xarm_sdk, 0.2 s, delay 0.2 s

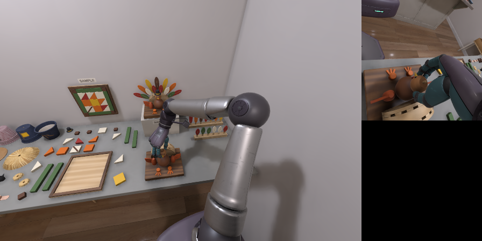R 448 73 122, 1 0 -100, -61 80 -1, 32, tips 14 22 124, 24 70 125, 7 69 126, -10 43 56, -22 42 51. Base. Head -20 40. Camera 22 125 681, 72 -26 -64, -34 -94 0
arm.set_servo_cartesian([447.5, 73.3, 121.7, -179.6, 0.5, -142.7])
arm.set_gripper_position(281)
arm.move_thumb(14.0, 22.4, 124.3)
arm.move_index(24.1, 69.6, 125.4)
arm.move_middle(6.9, 68.8, 125.7)
arm.move_ring(-9.9, 43.0, 55.8)
arm.move_little(-21.8, 41.6, 51.0)
base.move(0.0, 0.0, 0.0)
head.move(-19.6, 39.9)

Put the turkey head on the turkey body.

arm.set_servo_cartesian([447.8, 73.5, 109.9, -179.6, 0.5, -142.7])
arm.set_gripper_position(150)
arm.move_thumb(16.0, 35.4, 122.3)
arm.move_index(23.1, 62.8, 124.0)
arm.move_middle(6.5, 62.6, 123.3)
arm.move_ring(-10.0, 42.6, 55.8)
arm.move_little(-21.4, 41.5, 51.2)
base.move(0.0, -0.1, 0.0)
head.move(-19.4, 40.0)
